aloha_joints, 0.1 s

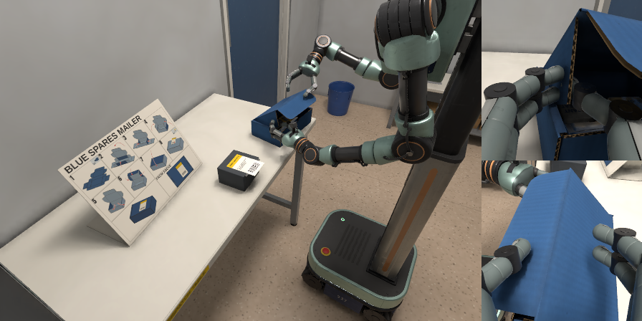R joints 4 2 104 60 -96 3, 443 -50 181, 5 84 -54, 98 8 20, 60, tips 0 -40 145, 12 37 147, -12 38 146. L joints -24 -6 87 135 -37 -50, 455 111 100, 92 -38 5, -38 -92 10, 0, tips 0 8 145, 12 -5 146, -12 -8 146. Torso joints 810. Base. Camera -32 981 750, 47 -60 -64, -82 -57 -6
[-0.415, -0.105, 1.521, 2.358, -0.638, -0.878, 0.00, 0.000, 0.008, 0.145, 0.012, -0.005, 0.146, -0.012, -0.008, 0.146, 0.065, 0.032, 1.809, 1.042, -1.680, 0.045, 0.48, 0.000, -0.040, 0.145, 0.012, 0.037, 0.147, -0.012, 0.038, 0.146, 0.810, 0.000, 0.000, 0.000]

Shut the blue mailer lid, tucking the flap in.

[-0.413, -0.103, 1.518, 2.358, -0.640, -0.873, 0.00, 0.000, -0.015, 0.132, 0.012, 0.007, 0.140, -0.012, 0.015, 0.134, 0.096, -0.056, 1.870, 0.819, -1.778, 0.140, 0.48, 0.000, -0.039, 0.145, 0.012, 0.038, 0.147, -0.012, 0.039, 0.146, 0.810, 0.000, 0.000, 0.000]
